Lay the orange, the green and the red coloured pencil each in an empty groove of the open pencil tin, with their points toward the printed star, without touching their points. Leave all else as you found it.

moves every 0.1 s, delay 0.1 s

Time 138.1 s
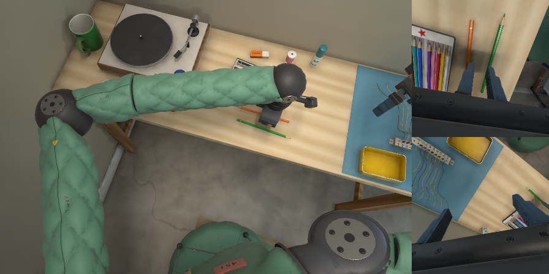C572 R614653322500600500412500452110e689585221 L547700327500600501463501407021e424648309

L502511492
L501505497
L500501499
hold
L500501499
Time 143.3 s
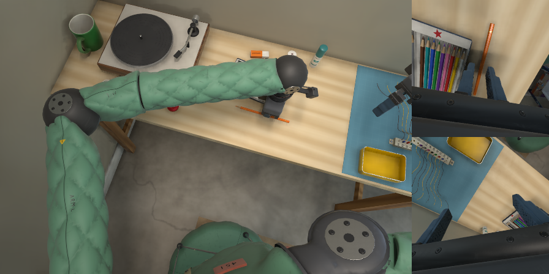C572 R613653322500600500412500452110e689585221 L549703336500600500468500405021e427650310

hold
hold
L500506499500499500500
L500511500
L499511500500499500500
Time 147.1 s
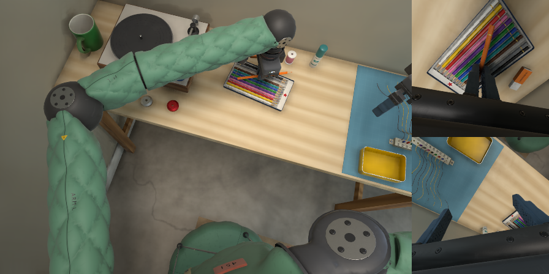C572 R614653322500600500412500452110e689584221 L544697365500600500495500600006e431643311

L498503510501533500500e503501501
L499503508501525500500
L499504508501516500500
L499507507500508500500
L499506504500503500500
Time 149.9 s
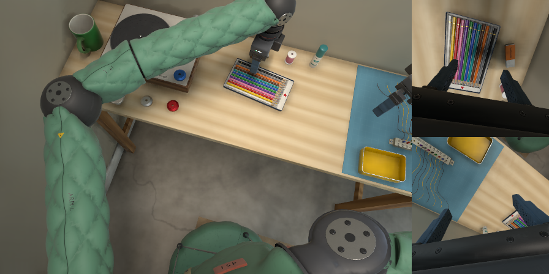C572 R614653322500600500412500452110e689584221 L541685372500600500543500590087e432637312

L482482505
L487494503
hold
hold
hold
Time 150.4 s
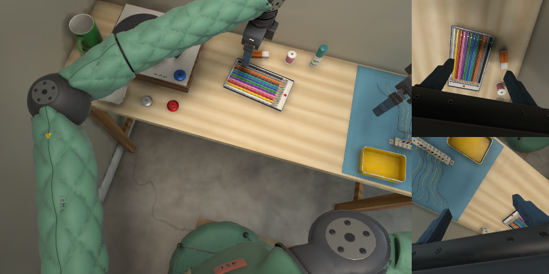C572 R614653322500600500412500452110e689584221 L535678374500600500543500590090e428633310

hold
hold
hold
hold
hold
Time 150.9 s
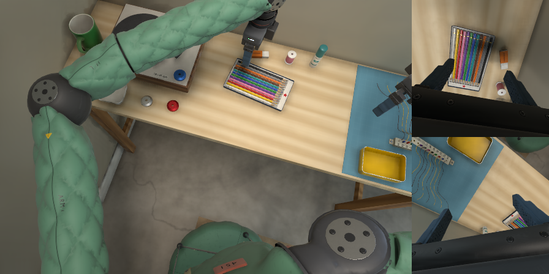C572 R614653322500600500412500452110e689584221 L535678374500600500543500590090e428633310

hold
hold
hold
hold
hold
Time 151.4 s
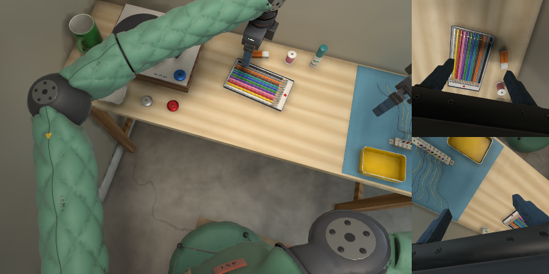C572 R614653322500600500412500452110e689584221 L535678374500600500543500590090e428633310

done
